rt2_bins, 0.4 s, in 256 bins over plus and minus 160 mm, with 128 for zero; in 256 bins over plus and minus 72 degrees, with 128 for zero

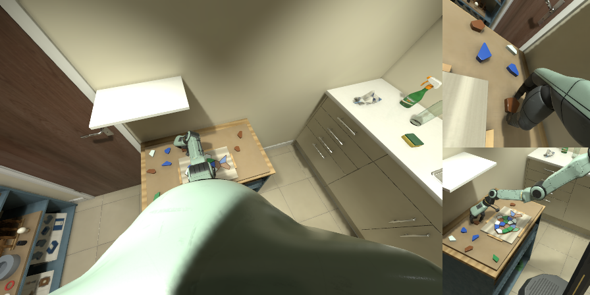R 717 167 39, 18 -9 -98, 46 89 0, 22, tips 20 28 148, 20 86 150, 7 52 89, -13 48 80. Base. Camera 98 -12 986, 52 -9 -85, -17 -99 0

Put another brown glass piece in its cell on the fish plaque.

0 128 128 136 128 128 128 242 128 131 127 128 125 127 128 128 126 128 128 126 128 128 128
